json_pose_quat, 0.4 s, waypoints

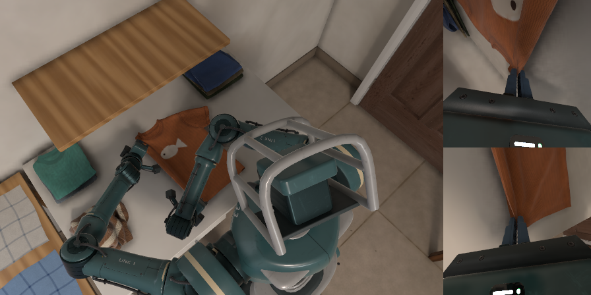R 285 75 806, 29 -51 -81, -2 -85 53, 4. L 601 91 805, 62 -50 -61, -1 77 -64, 5. Base. Camera 4 227 1891, 32 -30 -90, -67 -74 1
{"right": {"position": [0.285, 0.075, 0.806], "rotation": [0.274, 0.950, 0.033, 0.145], "gripper": 0.004}, "left": {"position": [0.601, 0.091, 0.805], "rotation": [0.305, -0.114, 0.889, -0.322], "gripper": 0.005}, "base": [0.000, 0.000, 0.000]}

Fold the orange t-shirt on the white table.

{"right": {"position": [0.285, 0.076, 0.805], "rotation": [0.268, 0.952, 0.032, 0.144], "gripper": 0.007}, "left": {"position": [0.601, 0.093, 0.804], "rotation": [0.303, -0.115, 0.891, -0.319], "gripper": 0.007}}
